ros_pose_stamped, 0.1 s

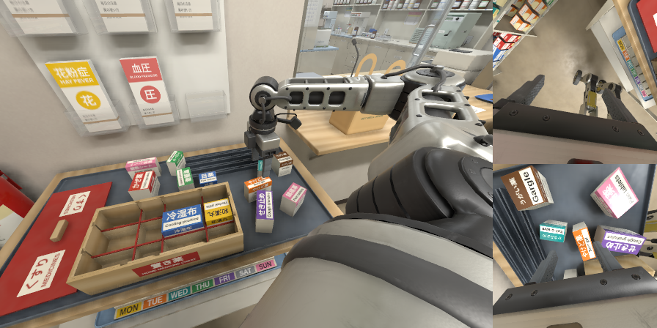R 349 -380 117, 0 0 -100, -89 45 0, 69. L 289 350 196, 0 0 -100, 17 -99 0, 110. Base. Head -46 41. Camera 99 -61 466, 53 -55 -65, -72 -69 0
right_pose: {position: {x: 0.3490, y: -0.3797, z: 0.1169}, orientation: {x: 0.523, y: -0.852, z: -0.002, w: 0.001}}
right_gripper: {position: 0.0693}
left_pose: {position: {x: 0.2891, y: 0.3497, z: 0.1957}, orientation: {x: -0.996, y: -0.086, z: 0.001, w: 0.001}}
left_gripper: {position: 0.1100}
base: {forward: 0.0000, left: 0.0000, turn_left: 0.000}
head: {pan: -0.804, tilt: 0.710}

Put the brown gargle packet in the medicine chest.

right_pose: {position: {x: 0.3513, y: -0.4469, z: 0.1159}, orientation: {x: 0.530, y: -0.848, z: -0.001, w: 0.003}}
left_pose: {position: {x: 0.2892, y: 0.3494, z: 0.1958}, orientation: {x: -0.996, y: -0.086, z: 0.001, w: 0.001}}
